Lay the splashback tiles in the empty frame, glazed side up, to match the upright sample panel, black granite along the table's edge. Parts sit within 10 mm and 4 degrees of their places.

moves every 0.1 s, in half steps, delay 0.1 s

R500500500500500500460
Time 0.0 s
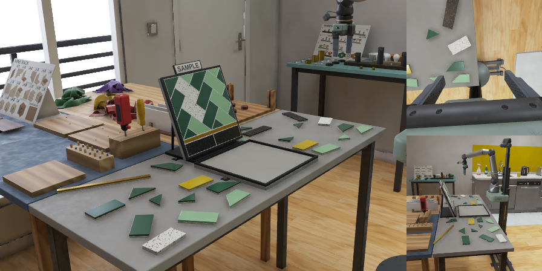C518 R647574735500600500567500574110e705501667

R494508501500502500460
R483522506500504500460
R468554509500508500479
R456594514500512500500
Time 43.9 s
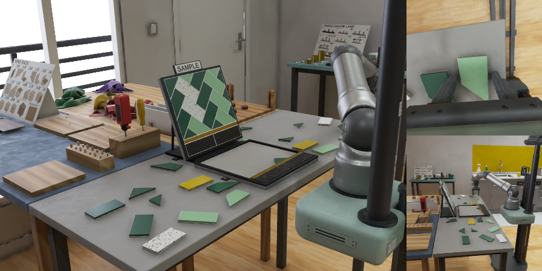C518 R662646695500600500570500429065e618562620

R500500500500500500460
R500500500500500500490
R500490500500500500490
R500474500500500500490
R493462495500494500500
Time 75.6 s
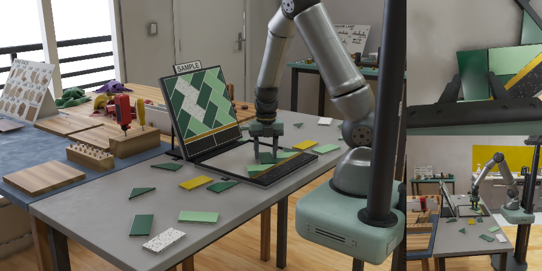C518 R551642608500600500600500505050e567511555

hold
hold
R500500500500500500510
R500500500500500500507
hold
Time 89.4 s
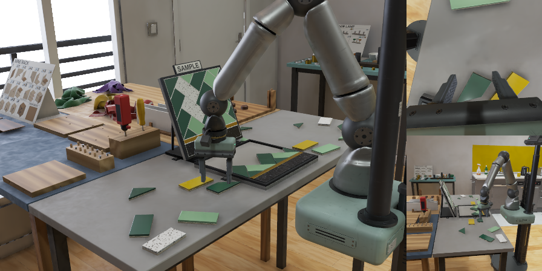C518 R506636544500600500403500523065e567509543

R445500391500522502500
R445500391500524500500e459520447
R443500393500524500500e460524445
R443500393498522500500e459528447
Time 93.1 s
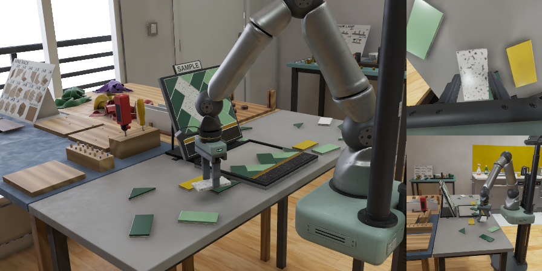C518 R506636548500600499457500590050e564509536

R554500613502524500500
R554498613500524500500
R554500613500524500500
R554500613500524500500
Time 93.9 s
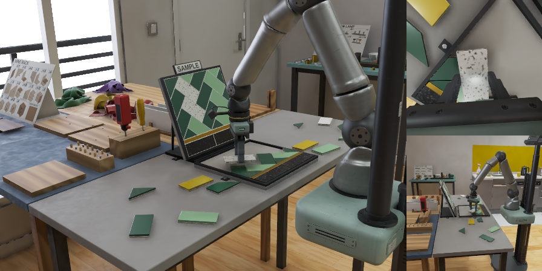C518 R529636595500600499491501600050e571509553

R514510528500506500500
R504504511
R502500502
R500498500502500500500
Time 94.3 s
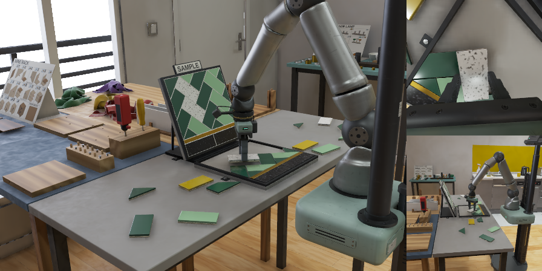C518 R531638601500600499495501600050e570510557

hold
hold
R500508500
R500516500
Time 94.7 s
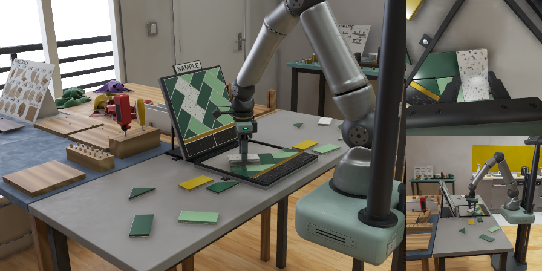C518 R531638601500600500495500600050e570510557

R500516500
R500514500
R503508496
R505502493
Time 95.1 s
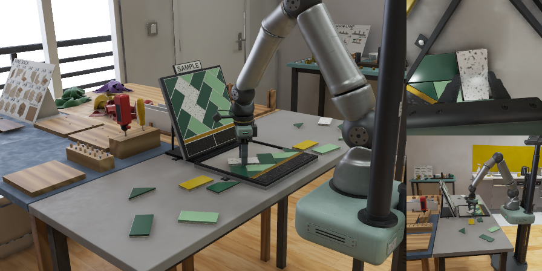C518 R531642601500600500495500600050e568512559

R505500495
hold
hold
R500498500
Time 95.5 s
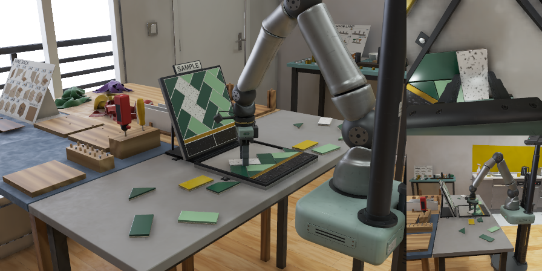C518 R532642600500600500495500600050e569511559

R500500500500500500515
R500500500
hold
hold
R500496500
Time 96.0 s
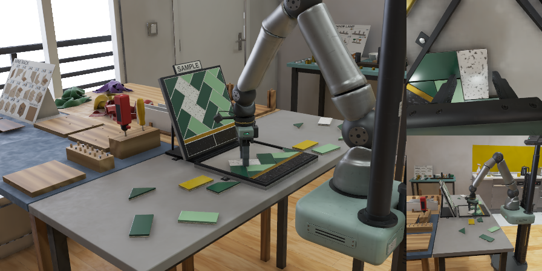C518 R532642600500600500495500600065e569511559

R500484500
R498472498
R494474483
R487482466500502500500
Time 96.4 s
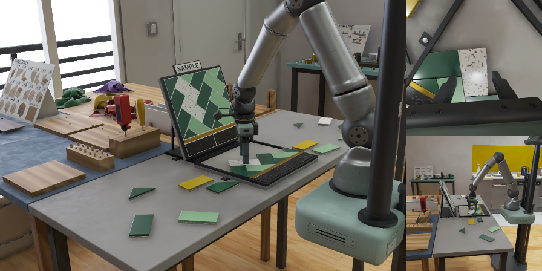C518 R532639600500600500495500600065e571510557

R474490442500506500500
R465498420500506498500e490494458
R460500403500506498500e489494452
R455500394500508500500e491494454
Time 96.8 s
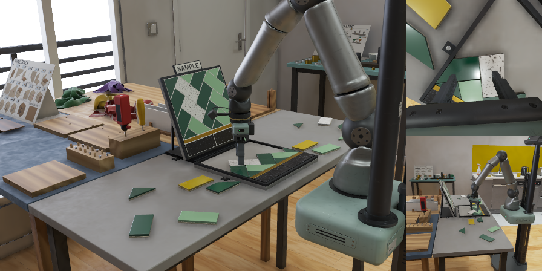C518 R528636590500600500498500600065e571508550

R456500390498508500500e490496456
R454500390498508500500
R453500392500508502500
R455500392500508502500
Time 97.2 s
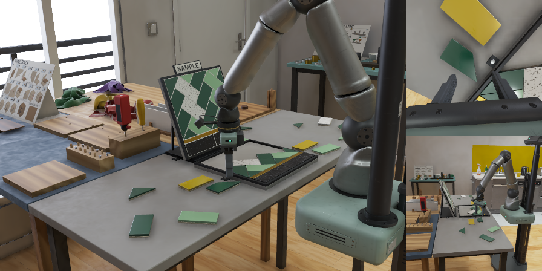C518 R517636564501600500504500600065e569507539

R454500390498508500500
R454500390498508500500
R453502392500508500500
R455506394500506500500
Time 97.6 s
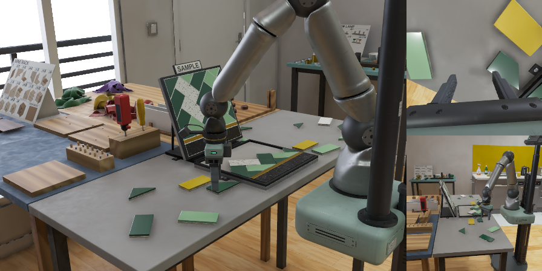C518 R507636539500600500511500599065e565509530

R460514403500506500500
R466520416498506502500
R475520440498504502500
R483516463500502500500
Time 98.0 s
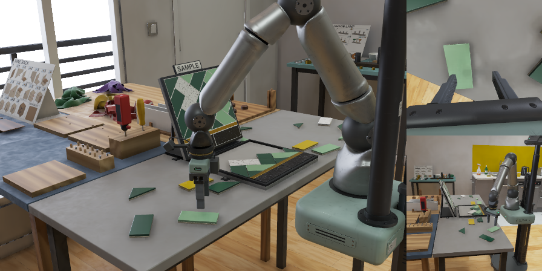C518 R498639518500600500516500599065e558513521

R491520480500502500500
R497526493
R500522502
R500514502
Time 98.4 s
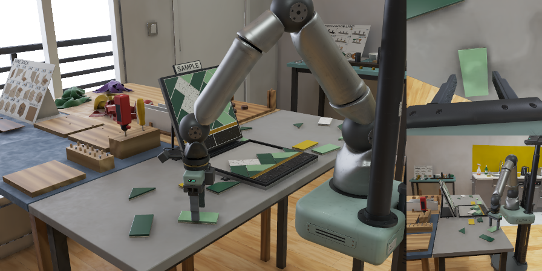C518 R495644513500600500517500599065e554516518

R502508500
hold
R500500500
hold
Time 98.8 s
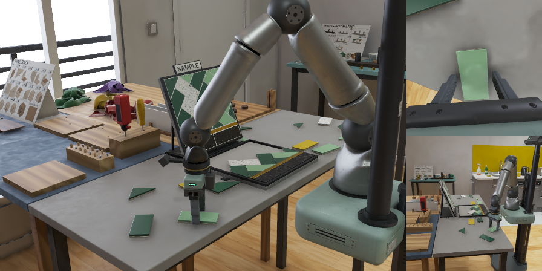C518 R496646513500600500517500599065e553517518

R500500500500500500460
R500500500500500500460
R500500500500500500460
R500500500500500500490
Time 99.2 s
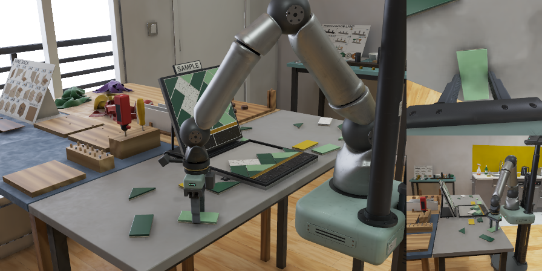C518 R495646513500600500517500599050e552517518

R500498500500500500490
R500482500500500500490
R502466502
R508460517500498500500
R515460537500496500500
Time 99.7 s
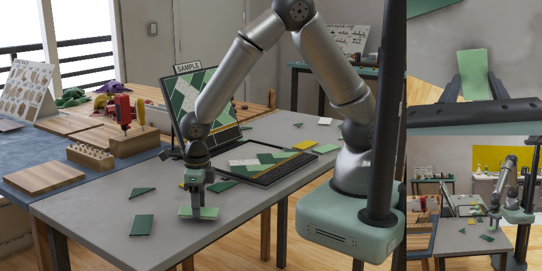C518 R496641513500600500517500599050e555515518

R527470563500496500500
R538484586500494500500e532480533
R543494603500494500500
R548498612500494500500
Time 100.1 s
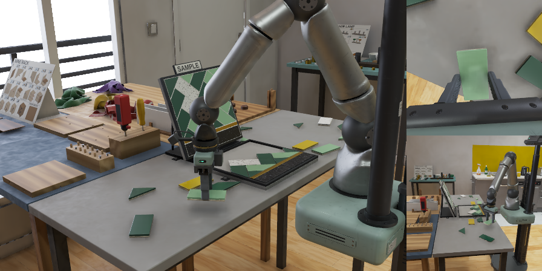C518 R502636529500600500513500599050e562510525

R551500617500492498500
R549500616500492498500
R549498616502492500500
R551500619502492500500
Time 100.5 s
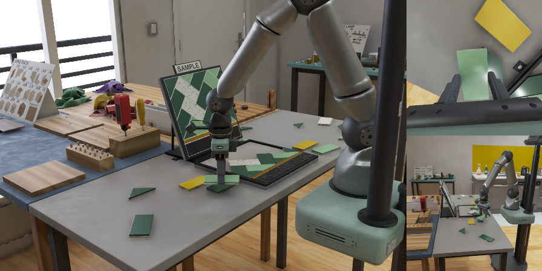C518 R513636555500600499507501600050e568508535

R551500617500492500500
R549500616500492500500
R549498616502492500500
R548500614502492498500
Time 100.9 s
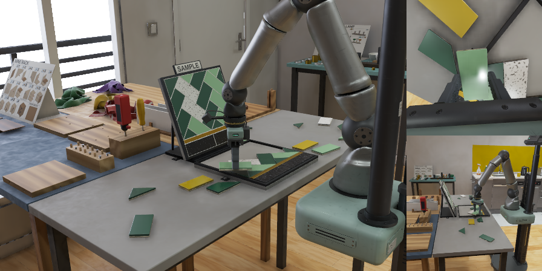C518 R525636581500600500501500600050e571507546

R545502604500494498500
R539506589500494500500
R529508565
R518510543502498500500e489510519
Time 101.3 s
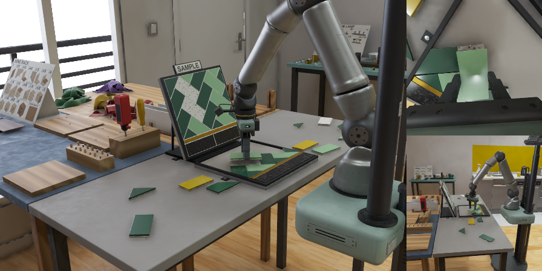C518 R534637602500600500496500600050e572509556

R507508521
hold
hold
hold
B500496500
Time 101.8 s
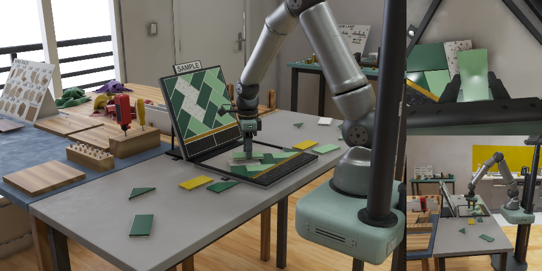C518 R536638606500600500495500600050e571511559

B500484500
B500468500
B499455500
B499450500
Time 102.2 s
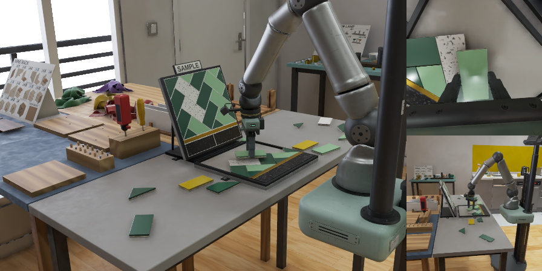C518 R540638611500600501495499600050e575510564

B500453500
B499463500
B499479500
hold
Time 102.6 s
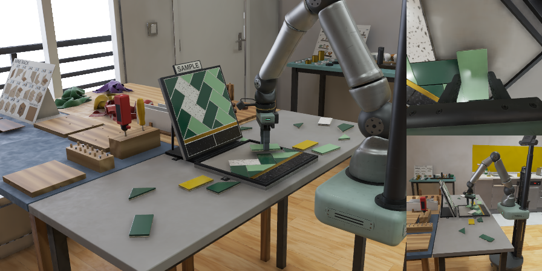C518 R554638627500600500495500600050e589510579

hold
hold
hold
hold
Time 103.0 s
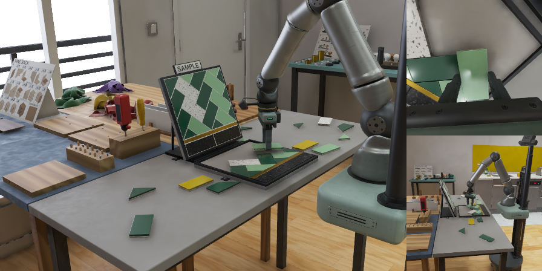C518 R554638627500600500495500600050e590510580

hold
R504498503
R507500505
R507506505
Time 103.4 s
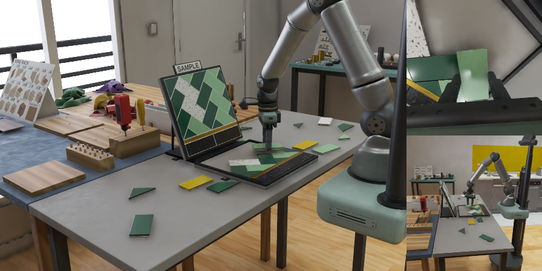C518 R555638628500600500495500600050e590510580

R502514502
R500518500
R500516498
R507510497
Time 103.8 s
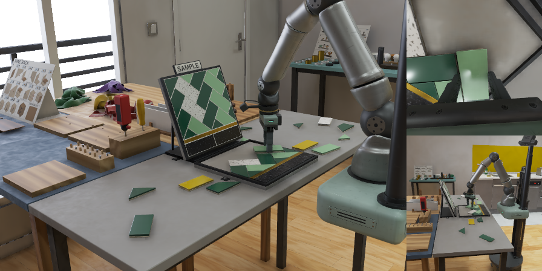C518 R556641628500600500495500600050e589511582

R513504496
R511500496
hold
R500498500
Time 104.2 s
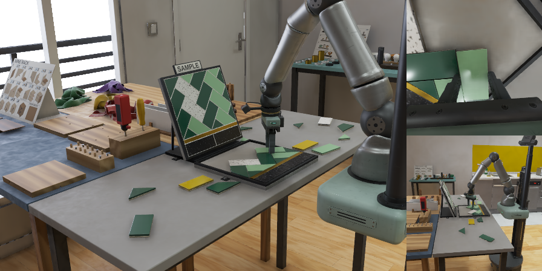C518 R557642627500600500495500600050e589511582

hold
R500500500500500500510
R500500500500500500507
hold
hold
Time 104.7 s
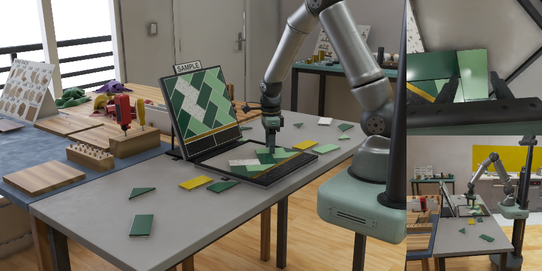C518 R557642627500600500495500600057e589511582

R500498500
R500484500
R501472504
R508472517498510500500
R515482535498524500500
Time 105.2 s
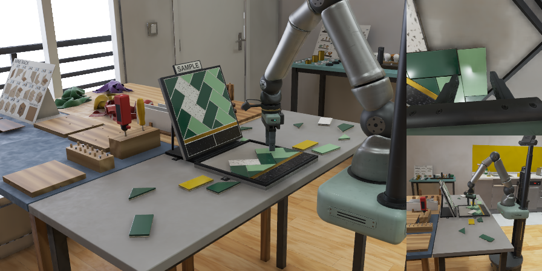C518 R557639627500600500495500600057e591510580

R528492559500542500500
R539498581500556500500
R544500598500566500500
R549500606500570500500
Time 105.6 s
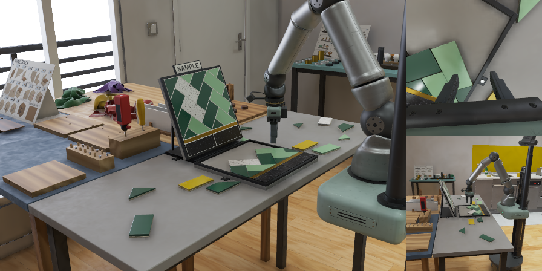C518 R562636637500600500519500598057e591512585

R550500611502574500500
R552502611502574500500
R550500611500574500500
R550500611500574500500e479550560
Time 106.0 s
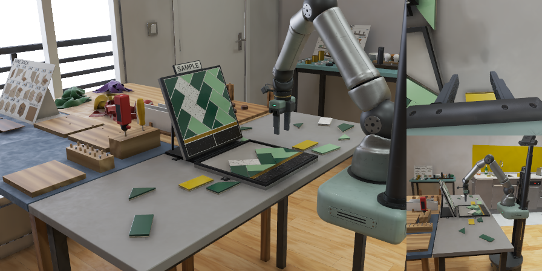C518 R574636664500600500572500569057e588519597

R550500611500574500500
R551502609500574500500
R552502611502574498500
R551506609502574500500
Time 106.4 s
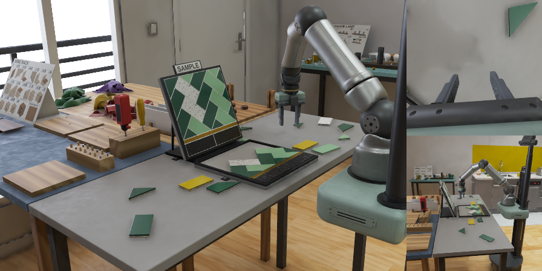C518 R586636688500600499598500518057e585531611

R544514598502566500500
R540522583500556500500
R527520561502542500500
R518518539502528500500
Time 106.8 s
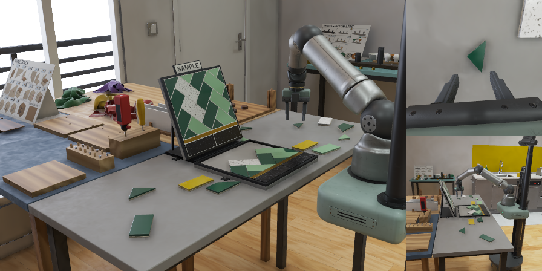C518 R596639710500600499595500468057e588547626

R507520519
R503526507
R500522500
R500516500500500500500
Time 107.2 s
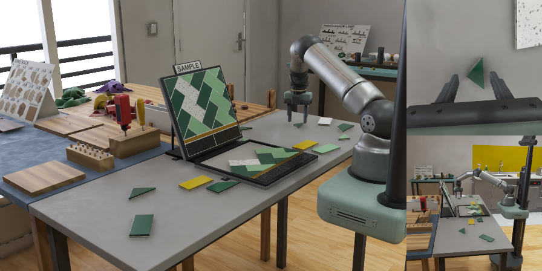C518 R598643715500600500590500456057e590554631

R500508500
hold
hold
hold
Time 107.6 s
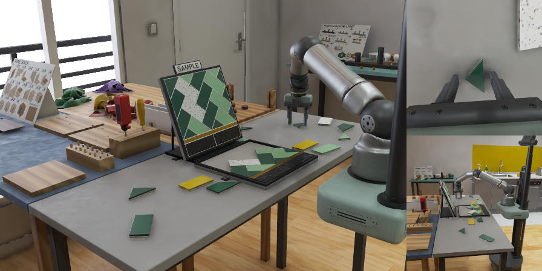C518 R598646715500600500590500456057e590555631

R500500500500500500460
R500500500500500500460
R500500500500500500460
R500500500500500500490
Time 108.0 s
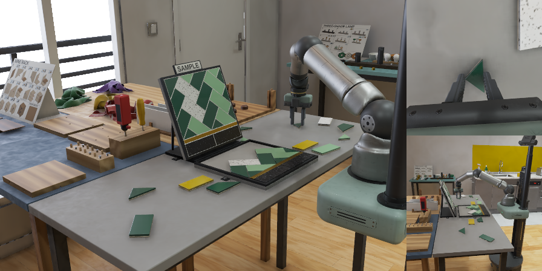C518 R598646715500600500590500456034e590555631

R500498500500500500490
R500484500500500500490
R498468498
R490460482500492500500
R481462465500482500500
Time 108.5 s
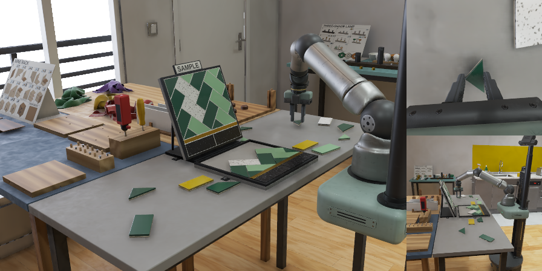C518 R598641715500600500590500457034e590553630

R467470438500472500500e473442450
R458484417500462500500e469436437
R448494401500452500500
R443498391498448498500
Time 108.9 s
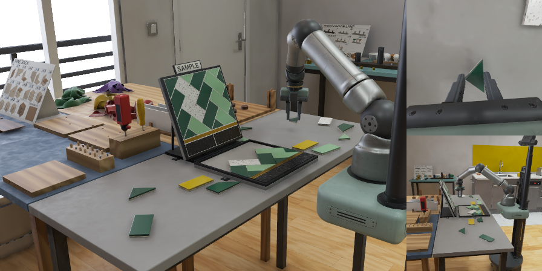C518 R590636700500600501598501480034e585540620

R442498386498446498500
R442498386500446500500
R442500388500446500500
R442500388498446500500
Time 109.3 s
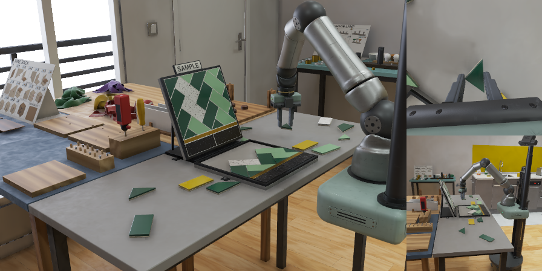C518 R577636675500600501598500522034e583526603

R442500388498446500500
R443500391498448500500
R446502399498452500500e502474444
R454504414500460500500e499480453
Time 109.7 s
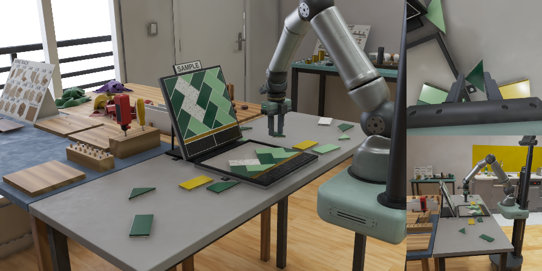C518 R564636650500600500581500559034e585516589

R469508437500472500500
R480510461498480500500
R488508482
R497502495500498500500
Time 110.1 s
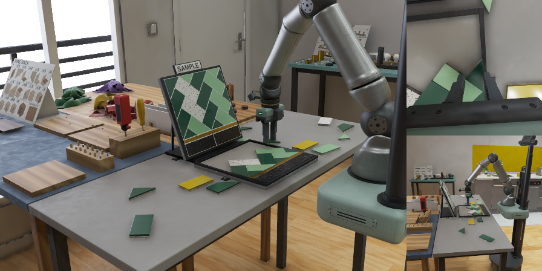C518 R558638638500600500567500574034e584513581

hold
R500500500
R500502500
R500508500
R500514500
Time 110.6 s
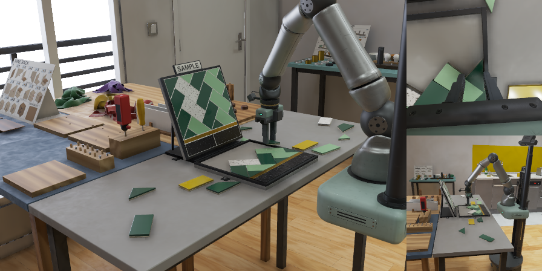C518 R558638638500600500567500574034e584514581

R500518500
R502518498
R508512497
R513504496
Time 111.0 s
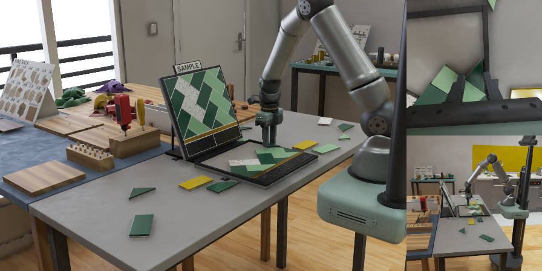C518 R558641638500600500567500574034e582515583

hold
hold
hold
R502500500500500500531
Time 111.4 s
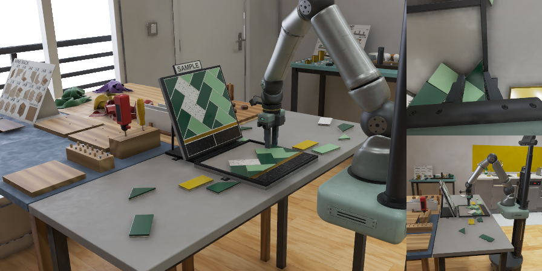C518 R560642637500600500567500574034e583515583

hold
R500500500
hold
R500492500
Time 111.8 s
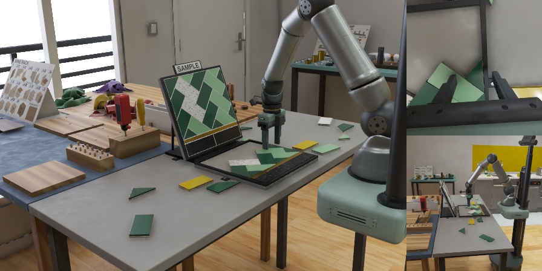C518 R560642637500600500567500574065e583515583

R500476500
R507470505500504500500
R520476517500510500500
R540488532500520500500
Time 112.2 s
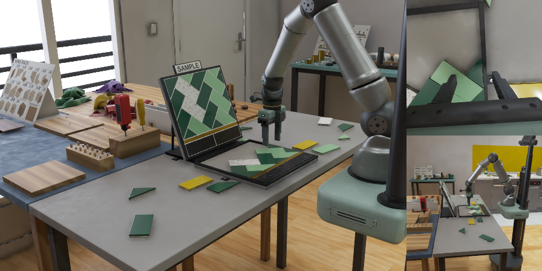C518 R560638638500600500568500573065e585513581

R562496548500532500500
R576498560500542500500
R589500568500546500500
R593500570500548500500
